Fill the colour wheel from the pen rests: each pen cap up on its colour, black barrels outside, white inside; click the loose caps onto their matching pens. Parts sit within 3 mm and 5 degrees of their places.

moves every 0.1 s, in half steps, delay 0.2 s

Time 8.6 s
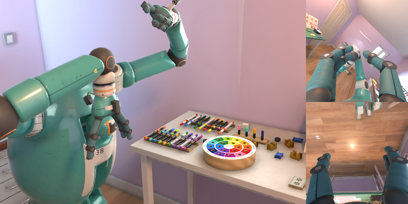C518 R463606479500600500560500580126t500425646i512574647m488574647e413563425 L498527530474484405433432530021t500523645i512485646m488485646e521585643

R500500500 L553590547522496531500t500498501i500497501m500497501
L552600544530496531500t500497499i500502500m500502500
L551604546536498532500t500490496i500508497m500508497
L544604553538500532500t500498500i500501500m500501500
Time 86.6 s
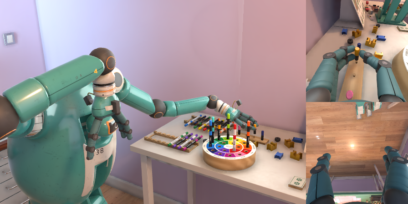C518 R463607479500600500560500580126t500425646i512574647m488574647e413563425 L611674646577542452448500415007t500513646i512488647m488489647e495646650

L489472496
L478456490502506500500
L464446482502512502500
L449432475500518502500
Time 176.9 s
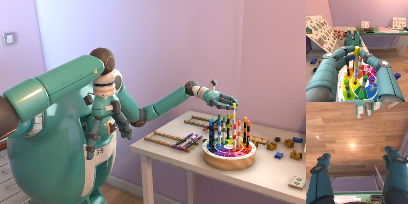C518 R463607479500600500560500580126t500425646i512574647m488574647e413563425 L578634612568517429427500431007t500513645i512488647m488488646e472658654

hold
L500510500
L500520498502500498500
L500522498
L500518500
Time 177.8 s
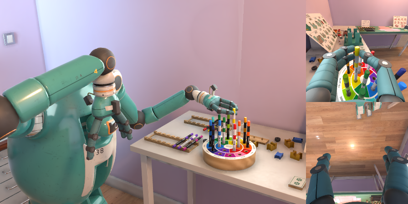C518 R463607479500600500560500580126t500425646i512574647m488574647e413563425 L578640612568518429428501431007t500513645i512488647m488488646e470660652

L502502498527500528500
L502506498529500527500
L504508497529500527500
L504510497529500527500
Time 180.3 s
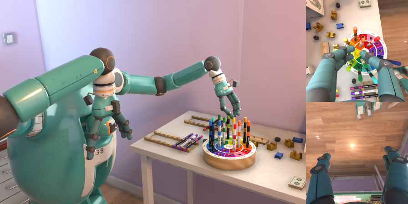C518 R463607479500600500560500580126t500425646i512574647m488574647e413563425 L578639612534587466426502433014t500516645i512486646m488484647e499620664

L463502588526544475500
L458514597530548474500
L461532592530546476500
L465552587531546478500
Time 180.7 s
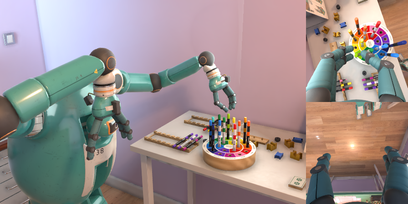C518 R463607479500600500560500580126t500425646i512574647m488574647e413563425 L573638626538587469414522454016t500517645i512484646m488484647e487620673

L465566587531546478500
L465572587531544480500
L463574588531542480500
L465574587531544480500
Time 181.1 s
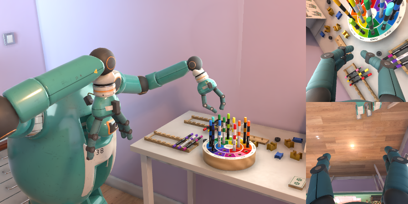C518 R463607479500600500560500580126t500425646i512574647m488574647e413563425 L565650646543586474410543492016t500517645i512484646m488484647e470627679

L464574586533544482500
L464572586534542484500
L467568579532538484500
L477556555522526488500
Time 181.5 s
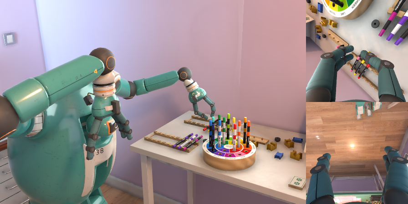C518 R463607479500600500560500580126t500425646i512574647m488574647e413563425 L557666665548585480421552531016t500517645i512484646m488484647e454632681

L488542526511514494500
L495532509506506499500
L498526502
L500516500
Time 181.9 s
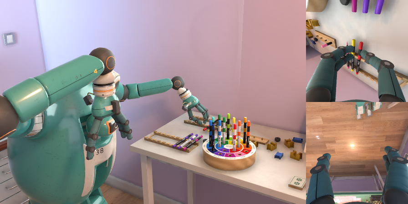C518 R463607479500600500560500580126t500425646i512574647m488574647e413563425 L553677675551584483431552551016t500517645i512484646m488484647e449634680

L500506500500500500500
hold
hold
L504508497
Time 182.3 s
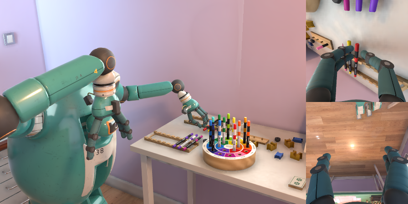C518 R463607479500600500560500580126t500425646i512574647m488574647e413563425 L553680675551584483432551552016t500517645i512484646m488484647e449635680

L509516496
L511520496500502500500
L511518496
L509512496
L506510499
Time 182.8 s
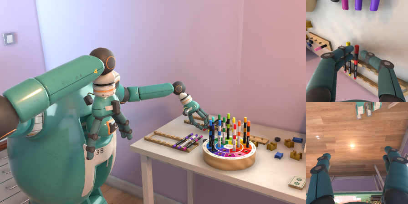C518 R463607479500600500560500580126t500425646i512574647m488574647e413563425 L555683674551585483432551552016t500517645i512484646m488484647e451637678

hold
hold
hold
Lt500496501i500505500m500505500
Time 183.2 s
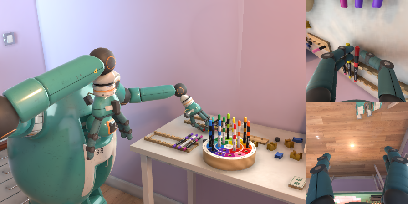C518 R463607479500600500560500580126t500425646i512574647m488574647e413563425 L556685674551584483432551552015t500517645i512484646m488484647e452637678

hold
Lt500496500i500505500m500505500
Lt500499500i500505500
Lt500496498i500502499m500503499
Lt500493497i500504498m500505498
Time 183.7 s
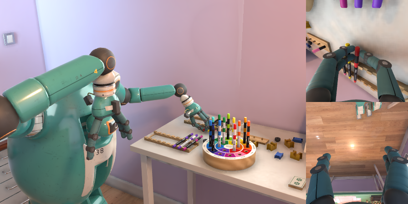C518 R463607479500600500560500580126t500425646i512574647m488574647e413563425 L556685674551585483432551552009t500514646i512488647m488488647e452637678

L500492500t500492497
L500476500i500505498m500505498
L502458498
L503446493496498501500
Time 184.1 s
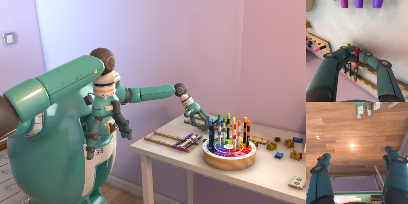C518 R463607479500600500560500580126t500425646i512574647m488574647e413563425 L556682674551584483432551552008t500513645i512488647m488488647e452636679

L508434478486498502500
L520424454473498507500
L529416434463496511500
L531414425460496513500
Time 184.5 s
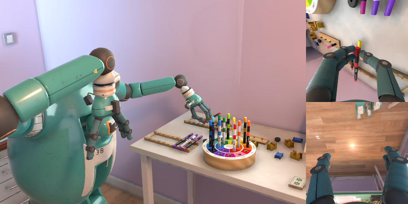C518 R463607479500600500560500580126t500425646i512574647m488574647e413563425 L558668668549583475430555546007t500513645i512488647m488488647e456632681

L533412423458496514500
L533412423456496516500
L533414423456498518500
L533414423459498519500
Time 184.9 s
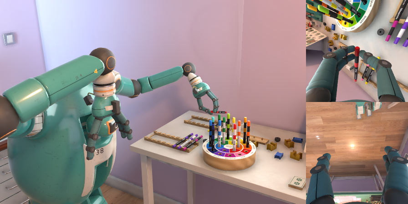C518 R463607479500600500560500580126t500425646i512574647m488574647e413563425 L564652654543578454424558528007t500513645i512488647m488488647e466629680

L535412423459500521500
L535412421459500521500
L533412421461500523500
L533414423462502525500
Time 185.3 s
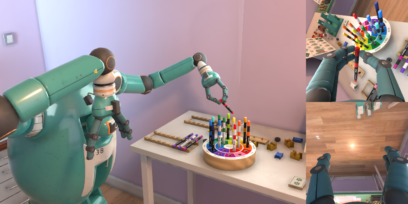C518 R463607479500600499560500580126t500425646i512574647m488574647e413563425 L572630634531564430414550508007t500513645i512488647m488488647e485622674

L533414423462504525500
L533416423464504527500
L536428418464506529500
L539452412461508533500
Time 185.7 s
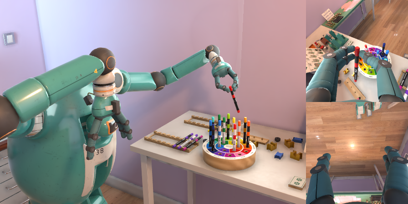C518 R463607479500600499560500580126t500425646i512574647m488574647e414563425 L579611616518547414405532498007t500513645i512488647m488488647e501615665

L539478410461510533500
L538496414465510533500
L529510434474508525500
L515526461486506515500
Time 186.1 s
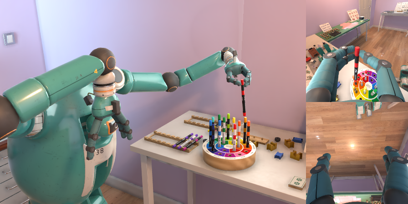C518 R463607479500600499560500580126t500425646i512574647m488574647e414563425 L586604597502524403400507500007t500513645i512488647m488488647e515615648

L505554485493502505500
L501594496
L502610500
L502598502
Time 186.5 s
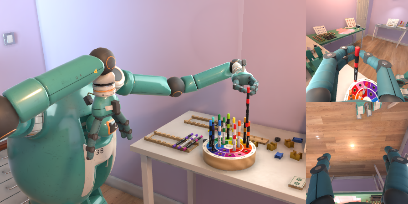C518 R463607479500600500560500580126t500425646i512574647m488574647e413563425 L588616592498517402400500502007t500513645i512488647m488488647e516621642

L500574500
L500552500
L500530500
hold
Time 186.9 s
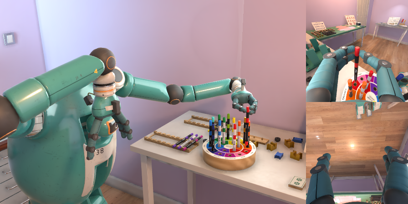C518 R463607479500600500560500580126t500425646i512574647m488574647e413563425 L588633592498517401400500502007t500513645i512488647m488488647e515626640

hold
hold
L500508500t500494498m500506498
L500518500502500500500
L500520500
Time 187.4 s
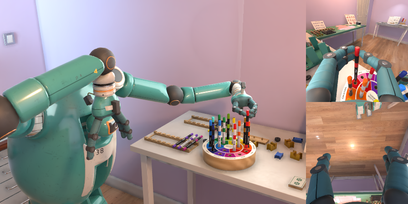C518 R463607479500600500560500580126t500425646i512574647m488574647e413563425 L588635592498517402400500502007t500513645i512488647m488488647e515627640

L500518500
L500518500
L500518498502500502500
L500520498514500500500
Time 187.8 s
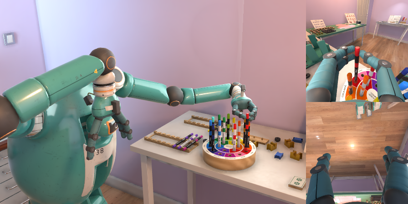C518 R463607479500600500560500580126t500425646i512574647m488574647e413563425 L588639592498518402400500502008t500513646i512488647m488489647e515628639

L500526500528500499500
L500528500533500500500
L500530500533500500500
L500528500524500500500
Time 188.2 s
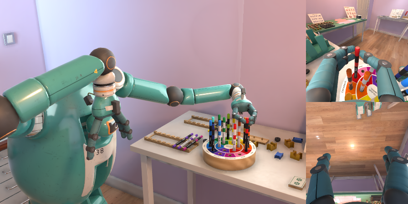C518 R463607479500600500560500580126t500425646i512574647m488574647e413563425 L588644592498531405400500502007t500513646i512489646m488488647e515627640

L502522500514498500500
L500512500508500499500
hold
hold
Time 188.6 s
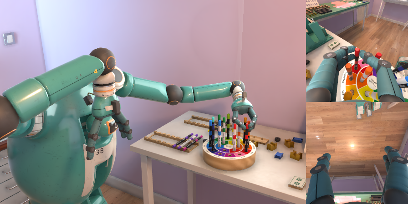C518 R463607479500600500560500580126t500425646i512574647m488574647e413563425 L588650592499545411400500502007t500513646i512489646m488488647e515627641

hold
Lt500497499i500502499m500503498
L500498500t500501500i500501500m500501500
L500494500t500502500i500498500m500498500
L500490500t500503500i500497500m500497500
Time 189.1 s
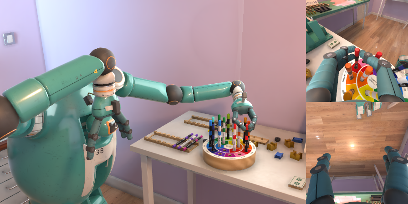C518 R463607479500600500560500580126t500425646i512574647m488574647e413563425 L588650592498546411400501502007t500513646i512489646m488488647e515627641

L500478500t500503500i500496500m500496500
L500466500m500496500
L498452502500498502500i500497500m500498500
L495448507501496506500e498478521
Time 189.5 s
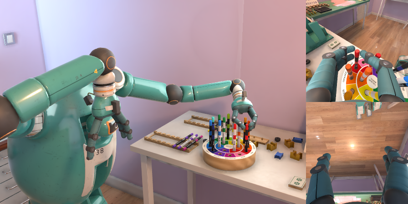C518 R463607479500600500560500580126t500425646i512574647m488574647e413563425 L588646592498546411400501502014t500517646i512486646m488485647e515625642

L489458520504490513500e491480532
L480476536508484525500
L462486562514468544500
L446490587519454560500
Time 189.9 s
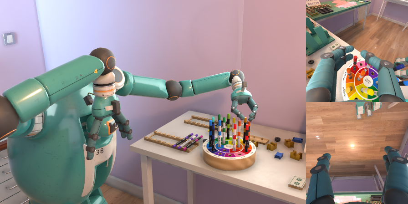C518 R463607479500600500560500580126t500425646i512574647m488574647e414563425 L587637595500548413400493496016t500517646i512484646m488484647e513622648

L436494597522446565500
L434496595522444565500
L434500589519440562500
L436508584516438558500
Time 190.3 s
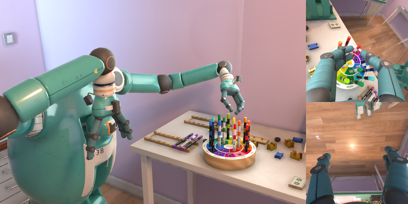C518 R463606479500600500560500580126t500425646i512574647m488574647e413563425 L575636614506562422419457460017t500517646i512484646m488484647e498615668

L437530578516438554500
L438556574515440550500
L438574572514438546500
L438580572512434543500
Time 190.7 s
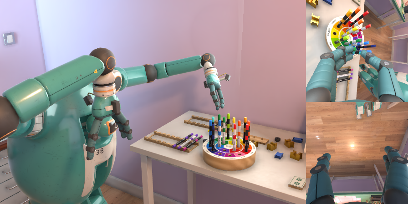C518 R463607479500600500560500580126t500425646i512574647m488574647e413563425 L561640632511575434469440426017t500517646i512484646m488484647e480608680

L435582570511430541500
L433584569511428539500
L433584567511426537500e426488519
L436582562510428533500e431488514
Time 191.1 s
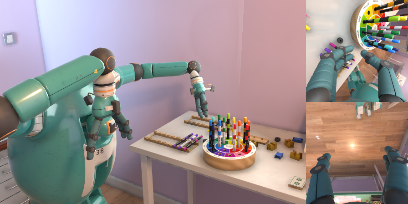C518 R463607479500600500560500580126t500425646i512574647m488574647e413563425 L548657647515584448527446420017t500517646i512484646m488484647e462609686

L451568545508446523500
L470552526504466513500
L488538512503482506500
L495532505
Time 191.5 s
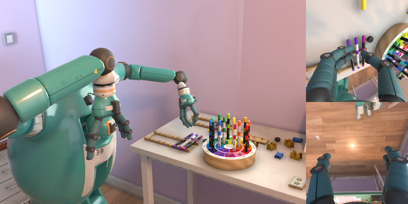C518 R463607479500600500560500580126t500425646i512574647m488574647e414563425 L536674659518591462570461440017t500517646i512484646m488484647e452608688

L498518502
L500506500500500502500
hold
L500498500500500500500
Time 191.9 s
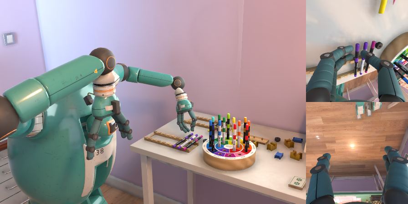C518 R463607479500600500560500580126t500425646i512574647m488574647e414563425 L535679661519591464573462443017t500517646i512484646m488484647e451609688

hold
L500502498
L503510493
L505518491500502500500
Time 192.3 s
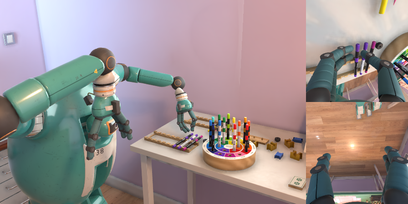C518 R463607479500600500560500580126t500425646i512574647m488574647e414563425 L535679661518591464574463444017t500517646i512484646m488484647e451609688

L505520491
L505520493
L503516495
L501510496
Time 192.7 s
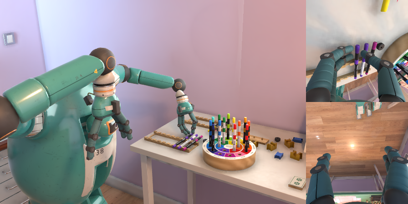C518 R463607479500600500560500580126t500425646i512574647m488574647e414563425 L535683659518591463573463443017t500517646i512484646m488484647e453611688

L502506498
hold
hold
hold
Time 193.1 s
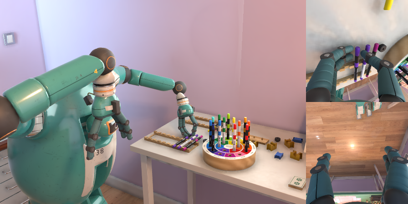C518 R463607479500600500560500580126t500425646i512574647m488574647e414563425 L536685658518591463573463443016t500517646i512484646m488484647e454612688

Lt500494500i500504501m500506500
hold
Lt500494500i500505500m500506500
Lt500499499i500506499m500501499
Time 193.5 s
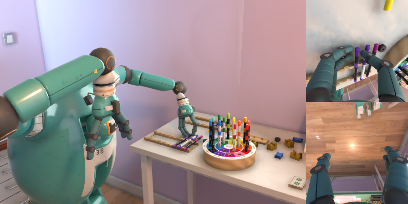C518 R463607479500600500560500580126t500425646i512574647m488574647e414563425 L536685658518591463573463443012t500515646i512485647m488486647e454612688

Lt500497499i500503499m500503499
Lt500493497i500504498m500505498
Lt500490496i500504498m500507497
Li500505498m500507498
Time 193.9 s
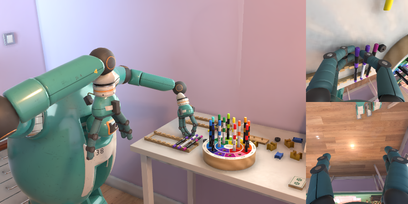C518 R463607479500600500560500580126t500425646i512574647m488574647e414563425 L536685658518591463573463443009t500514646i512488647m488488647e454612688

L500490500t500492497
L500476500
L499458496500502498500
L503444491499506496500
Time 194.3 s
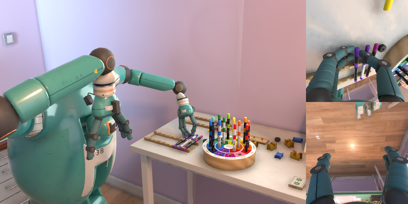C518 R463607479500600500560500580126t500425646i512574647m488574647e414563425 L536683658518591464573463443007t500512646i512488647m488488647e453611688

L508430476496520489500
L516420452490538475500
L523414433486552464500
L525410424486556458500
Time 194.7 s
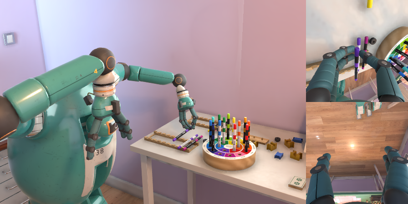C518 R463607479500600500560500580126t500425646i512574647m488574647e414563425 L537670654520589459564457436007t500512646i512488647m488488647e452609688

L527410424486556454500
L527410424487554449500
L527408424489550447500e527522491
L525408424488548445500
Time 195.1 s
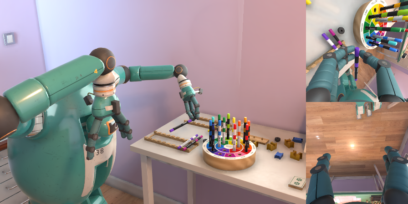C518 R463607479500600500560500580126t500425646i512574647m488574647e414563425 L543650638527576441516436425007t500512646i512488647m488488647e455615687

L525408422490544443500
L527412424492540441500
L527410424491538437500
L527410424492536434500
